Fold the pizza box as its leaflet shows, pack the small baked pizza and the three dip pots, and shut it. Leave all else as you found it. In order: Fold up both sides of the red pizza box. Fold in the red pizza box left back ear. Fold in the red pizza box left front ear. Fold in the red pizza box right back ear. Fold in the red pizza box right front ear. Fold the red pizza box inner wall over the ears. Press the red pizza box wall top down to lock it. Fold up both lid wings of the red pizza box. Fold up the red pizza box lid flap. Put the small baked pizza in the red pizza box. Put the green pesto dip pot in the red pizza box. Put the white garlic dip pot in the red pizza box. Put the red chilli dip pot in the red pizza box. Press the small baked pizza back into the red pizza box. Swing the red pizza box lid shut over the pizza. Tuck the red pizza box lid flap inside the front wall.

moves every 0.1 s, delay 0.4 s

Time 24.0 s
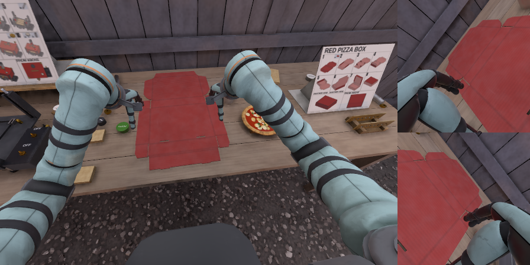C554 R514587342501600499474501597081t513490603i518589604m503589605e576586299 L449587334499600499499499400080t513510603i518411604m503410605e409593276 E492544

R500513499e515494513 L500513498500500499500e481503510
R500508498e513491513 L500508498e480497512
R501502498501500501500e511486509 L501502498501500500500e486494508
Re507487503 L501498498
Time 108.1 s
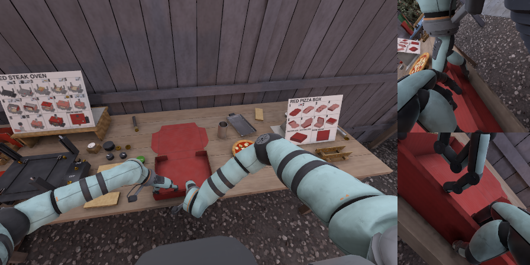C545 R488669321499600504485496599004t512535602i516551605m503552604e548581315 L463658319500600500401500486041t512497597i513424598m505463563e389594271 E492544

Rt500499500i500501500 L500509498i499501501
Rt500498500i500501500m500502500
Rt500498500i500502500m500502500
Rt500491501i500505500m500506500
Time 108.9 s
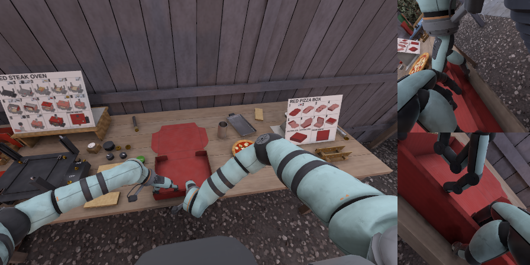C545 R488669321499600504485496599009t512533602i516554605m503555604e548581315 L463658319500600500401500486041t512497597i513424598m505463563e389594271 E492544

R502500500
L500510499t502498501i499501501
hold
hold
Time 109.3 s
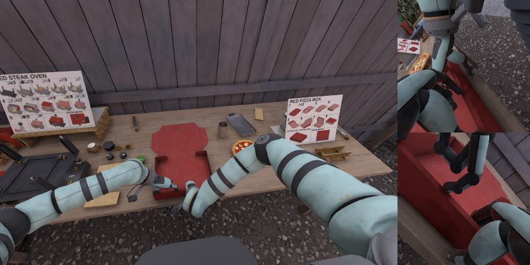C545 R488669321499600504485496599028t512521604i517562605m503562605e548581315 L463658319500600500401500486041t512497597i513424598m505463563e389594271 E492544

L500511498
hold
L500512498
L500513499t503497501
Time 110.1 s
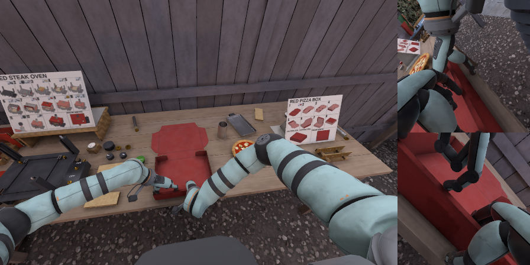C545 R488669321499600504485496599030t513518605i517560605m503561605e548581315 L463658320500600500401500486041t512498598i512425598m505463563e389594272 E492544

L500506498
L500499498
L500492499t503497501
R501496499 L500486498500499500500
R501484499499500499500 L497484496500496500500t499501499i500500499
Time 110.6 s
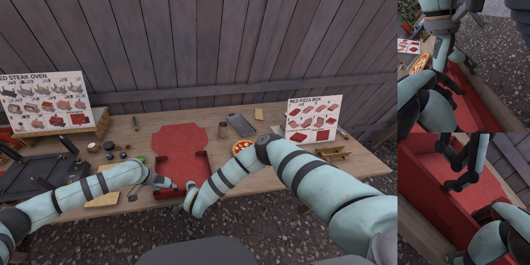C545 R488669321499600504485496599030t513518605i517560605m503561605e548581315 L463658320500600500401500486041t512497598i513424598m505463563e389594272 E492544

R501472500 L493486496500492500500t498502499
R501468500498500500500e505477509 L491487496500491500500
R501468502e505475509 L491487497500491499500
R504468509499498500500e509473508 L488483504500489500500
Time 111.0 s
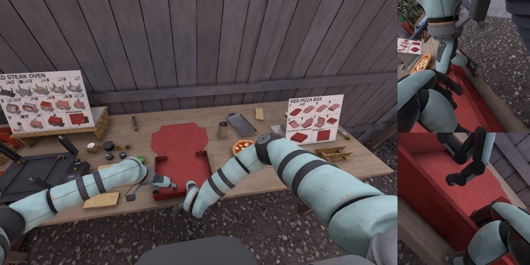C545 R489668320499600503485497599030t513518605i517560605m503561605e549580314 L462655318500600500401500484038t515495599i512425599m505463563e387592270 E492544

R506468515499497499500e513470508 L484479513500488500500
R509468521499496500500e516469506 L482475521500487500500
R511468526500494500500 L480472525500486500500
R512467528500494500500 L478469528500486500500
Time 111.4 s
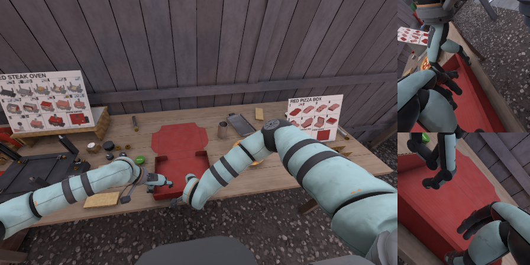C545 R489654322499600501484499599030t513518605i517560605m503561605e551571318 L458649318501600500404501471040t513496598i512424598m505463563e382589267 E492544

R512468528500494500500 L477470528500486500500
R511468528500494500500 L478469528501486501500
R511468527500494500500 L478469528500486501500
R511467527500494500500e515471496 L477469528500486500500e499490505
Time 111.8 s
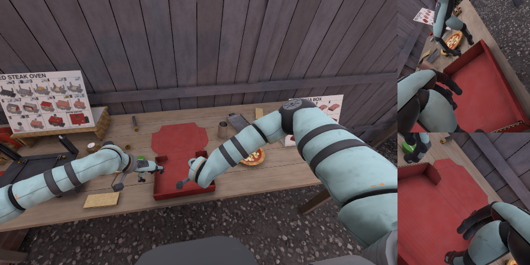C545 R493640332500600500477500597030t513518605i517560605m503561605e559557321 L449638328501600500412501452040t513496598i512424598m505463563e378582267 E492544

R511467528500494500500e513472495 L478470527500486500500e499483508
R512468528500494500500e512476494 L478470527501486500500
R511470526500494500500 L479471526501487500500
R507480516 L488482515500492501500
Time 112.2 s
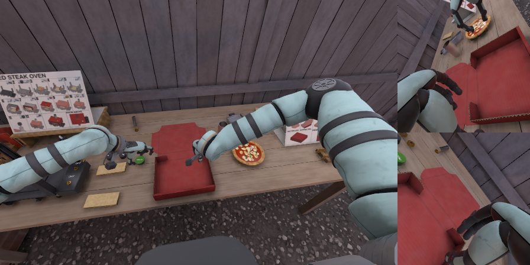C545 R498627345500600500468500595030t513518605i517560605m503561605e568545320 L439625341500600500425500434040t513496598i512424598m505463563e376574269 E492544

L497494504500497501500
hold
hold
hold
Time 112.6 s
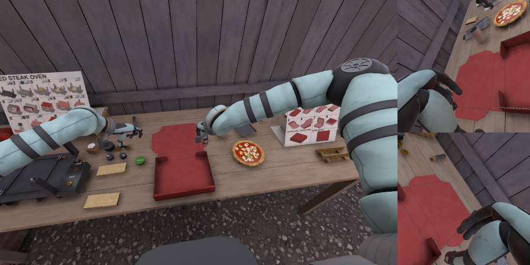C545 R502615357500600500460500592030t513518605i517560605m503561605e574534317 L430613353501600500439501420040t513496598i512424598m505463563e376567273 E492544

hold
R501499498 L502499499
R501499497
hold
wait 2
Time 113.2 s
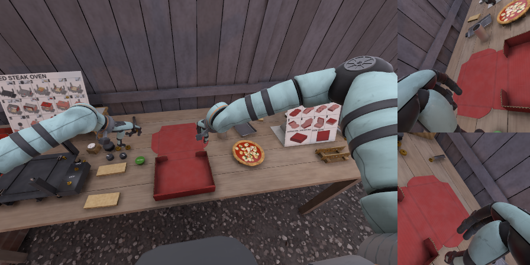C545 R502614357500600500460500592030t513518605i517560605m503561605e574533317 L429613353500600500440500420040t513496598i512424598m505463563e376566273 E492544

B504500501
B514501504
B527503508
B539505512
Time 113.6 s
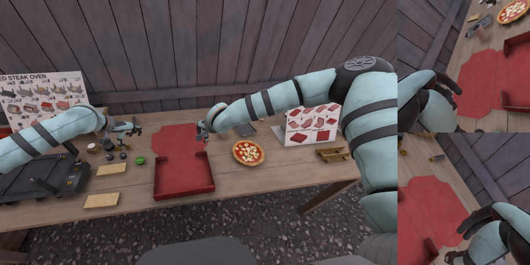C545 R502614357500600500460500592030t513518605i517560605m503561605e574533317 L430613353500600500440500420040t513496598i512424598m505463563e376566273 E492544

L498503507 B546506514
B548506514
B545505513
B536504510
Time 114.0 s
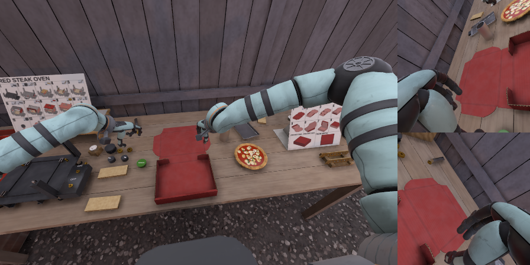C545 R502613358500600501460499592030t513518605i517560605m503561605e574533318 L429612355500600501440501420040t513496598i512424598m505463563e376566276 E492544

B524502507
hold
hold
hold
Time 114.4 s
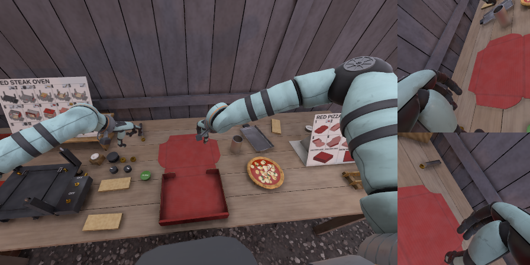C546 R502615356500600499460501592030t513518605i517560605m503561605e576533312 L430614352500600499440500420040t513496598i512424598m505463563e378566269 E492544

hold
hold
L499502505
hold
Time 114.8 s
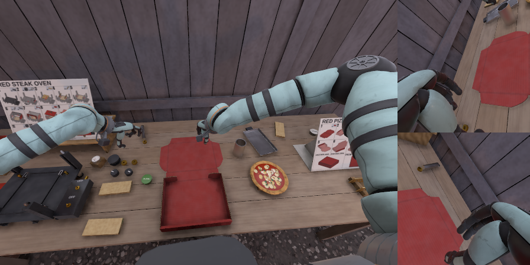C545 R502613355500600500460500592030t513518605i517560605m503561605e575532316 L430613352500600500440500420040t513496598i512424598m505463563e375565272 E492544

hold
hold
R501498497 L501498497
R501503499e503513501 L501503499e502506502
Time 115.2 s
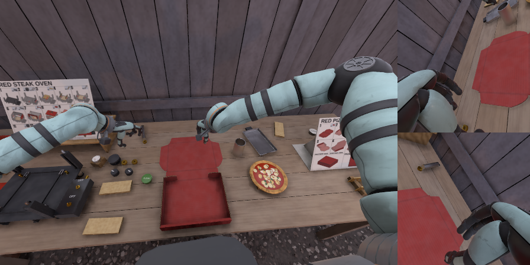C545 R502614357500600499460501592030t513518605i517560605m503561605e574533316 L430613353500600500440500420040t513496598i512424598m505463563e376566273 E492544

R501511500e507526502 L501511500e501513503
R501518501e508535503 L501518501e500521503
R501523500e508540503 L501522500e499525502
R501526499500500500500e507541503 L501525499e499526502
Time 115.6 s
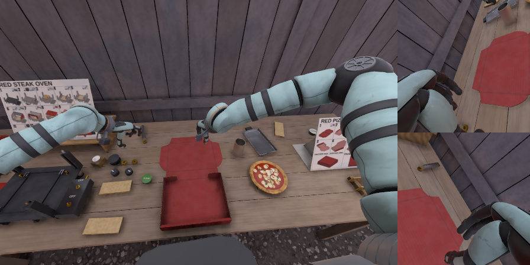C545 R502614357500600500460500592030t513518605i517560605m503561605e574533317 L429613353500600500440500420040t513496598i512424598m505463563e376566274 E492544

R501523498e506537503 L500522498500500500500e499524502
R501518498e505531503 L500518498e499521503
R500517499e504529503 L501517499e499520503
R500518499e503529503 L501518499e499521504
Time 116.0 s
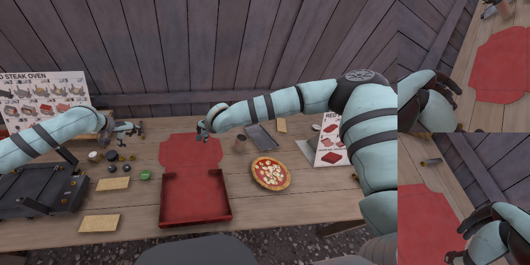C546 R502615355500600499460501592030t513518605i517560605m503561605e578539316 L430615351500600500440500420040t513496598i512424598m505463563e376565271 E492544

R501518499e503529503 L500518499e498521503
R501518500e504529504 L500517499e498520503
R501517499e503529504 L501517499e498520504
R500518498e504530504 L501517499e498521504
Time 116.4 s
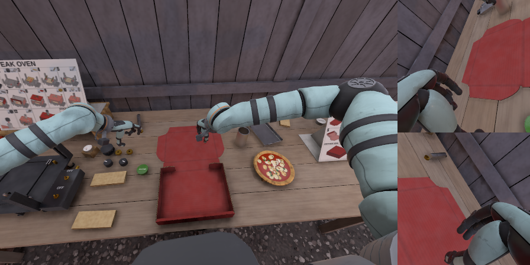C547 R503616352500600499460501591030t513518605i517560605m503561605e580544314 L430615348500600500440500420040t513496598i512424598m505463563e375566269 E492544

R500518499e504532504 L501517499e498521504
R501514499e504531504 L501514499e497519504
R501508499e505527503 L501508499e497514504
Re503517501 L501501498
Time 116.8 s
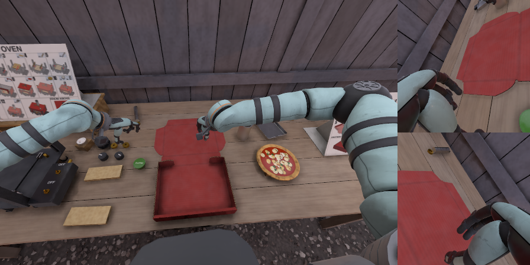C549 R503614348500600499460501592030t513518605i517560605m503561605e583547312 L431614344500600500440500420040t513496598i512424598m505463563e374565266 E492544

hold
hold
R501500497
hold
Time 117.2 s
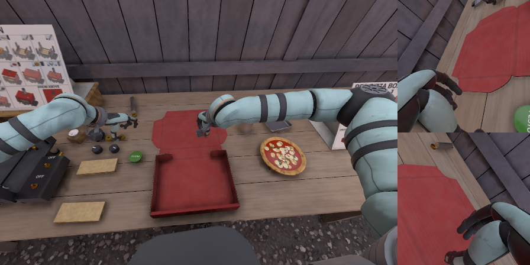C551 R504611344500600499460501591030t513518605i517560605m503561605e586550309 L431610340500600500440500420040t513496598i512424598m505463563e373563263 E492544

R498501498500498500500 L501500501501501500500t500498497i500503497
R488502488500490500500 L505500507504504499500t500496494i500505494
R478502477500482500500 L510501513506508497500t500496494i500505494
R474502473500478500500 L512502516508509497500t500498499i500501500
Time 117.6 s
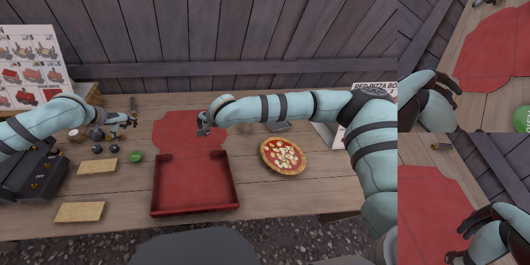C551 R504611344500600500460500591030t513518605i517560605m503561605e586552310 L431610340500600500440500420040t513496598i512424598m505463563e373563263 E492544

R472503472500476501500 L512501516509509497500t500495499i501505498m500500499
R472503472500477501500 L512501516509510497500t500499499i500501499m500500499
R473502472500477500500 L512501516509510497500t500499498m499500500
R473502472500477500500 L512501516509510497500i500498499m500500501
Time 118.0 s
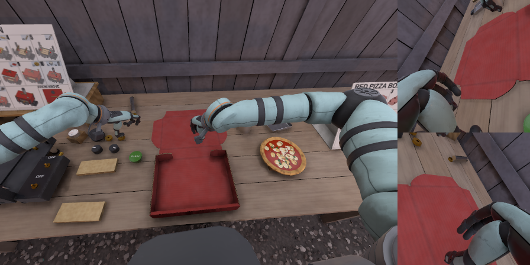C551 R497612337501600500443501582030t513518605i517560605m503561605e584553310 L434610345503600506434507425033t513492592i512430593m505463563e375566265 E492544

R472502472500477501500 L512501516508509497500
R472503472499477501500 L512501516508509497500
R473503472499477501500 L512501516509510497500
R473502472500477500500 L512501516509510497500
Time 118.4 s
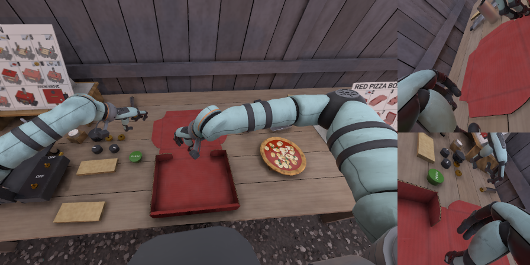C551 R484613325501600500418500557030t513518605i517560605m503561605e578556312 L439611353510598518424519438030t513491591i513431592m505463562e379572268 E492544

R473502472500477500500 L511501516509509497500
R474503473500477501500 L511501516508509497500
R476505476500479501500 L511504514508509497500
R486516485500488500500 L507515507
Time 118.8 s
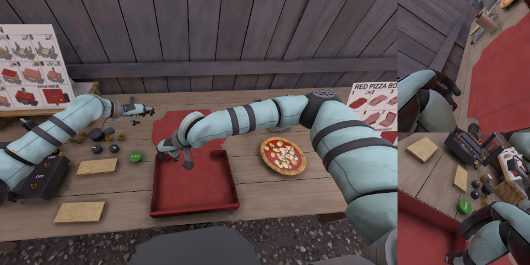C551 R472615314500600500403500525030t513518605i517560605m503561605e568557314 L445612361518594528417530453031t513491591i513430591m505463563e385578272 E492544

R496526494500496500500 L502526500502501500500
R501528498 L500526498
R502526499 L501520498
R501522499 L501511498
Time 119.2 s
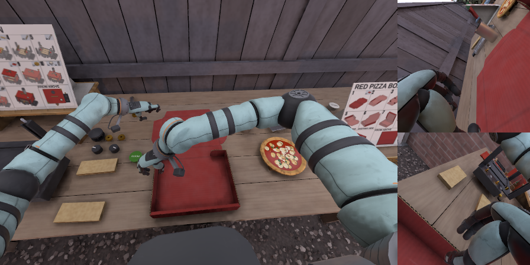C551 R460618303500600500400500493030t513518605i517560605m503561605e556558315 L450614368527590535413539468031t513491591i513430591m505463563e395583277 E492544

R501516499
R501508499 L500499498
R501502499
hold
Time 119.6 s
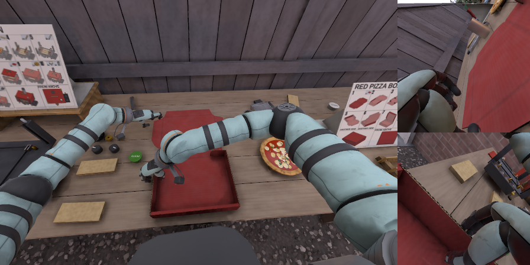C551 R460630303500600500400500491030t513518605i517560605m503561605e553567314 L449625367527589536413539469031t513491591i513430591m505463563e399589276 E492544

hold
hold
hold
Rt500500499 L501498500
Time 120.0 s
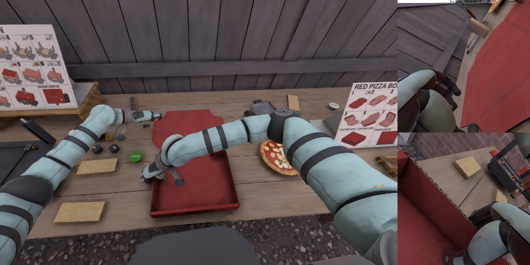C551 R460634303500600500400500491030t513518605i517560605m503561605e553570313 L449626367527589536413539469031t513491591i513430591m505463563e399590276 E492544

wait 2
L500498499
hold
Rt500500501
Rt500503501i500495500m500495500 L501498499
Rt500504501
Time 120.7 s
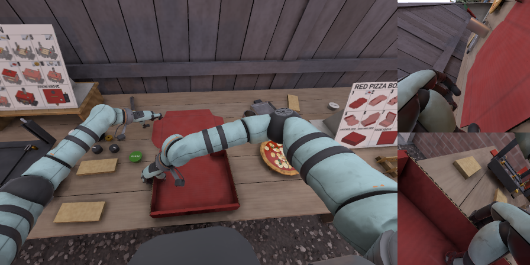C551 R460634303500600500400500491030t513518604i517560605m503561605e553570313 L449626368527589536413539469031t513491591i513430591m505463563e399590276 E492544

Rt500505500i500495500m500495500
Rt500506500i500495500m500495500
Rt500506500i500495500m500495500
Rt500506500i500495500m500495500
Rt500508499i500495500m500495500
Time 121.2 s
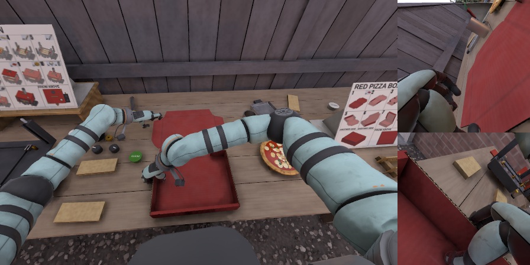C551 R460634303500600500400500491025t513518605i517556605m503557605e553570313 L449625368527589536413539469031t513491591i513430591m505463563e399590276 E492544

Rt500509499i500495500m500495500
Rt500509499i500495500m500495500
Rt500508499i500494500m500495500
Rt500508499i500499499m500500499
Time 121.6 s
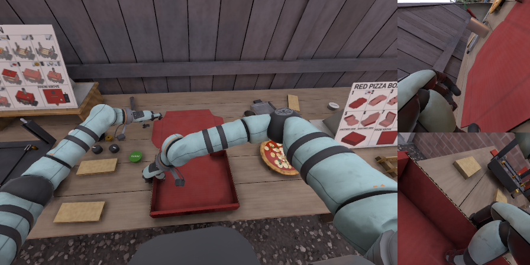C551 R460634303500600500400501491019t513520605i517551605m503551605e553570313 L449625368527589536413539469031t513491591i513430591m505463563e399590277 E492544

Rt500508499i500500499
Rt500508499
Rt500508499
Rt500508499
